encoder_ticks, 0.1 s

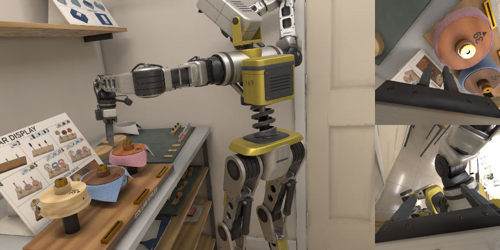R joints 163 20 -139 118 -4 108 144, 175 -161 392, -72 -24 -64, -69 19 70, 110. L joints 86 125 -87 116 86 -87 77, 181 563 163, 1 10 -99, -100 7 0, 26. Torso joints 454. Base. Camera -910 760 467, 87 -42 -26, -46 -88 -11
3898,2277,463,3386,2004,3277,3687,110,3021,3467,1054,3365,3029,1063,2929,26,454,0,0,2048

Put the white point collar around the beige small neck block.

3899,2277,462,3387,2004,3277,3687,110,3021,3468,1054,3366,3029,1063,2930,26,454,0,0,1974
